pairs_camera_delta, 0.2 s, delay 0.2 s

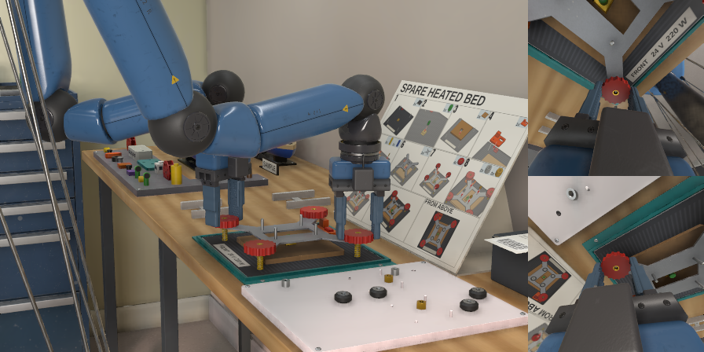R 157 92 1352, 0 98 21, -100 1 -5, 49. L -71 72 1448, 0 98 21, -66 16 -73, 48. Base. Camera 405, 0 -98 -20

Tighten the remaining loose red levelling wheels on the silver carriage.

R: position x=-1 y=+1 z=-2 rotation rx=+0.0 ry=+16.2 rz=+3.4 grip=-10 | L: position x=+0 y=-1 z=-1 rotation rx=+0.0 ry=+15.2 rz=+3.2 grip=-9 | base forward=+0 left=+0 turn_left=+0.0
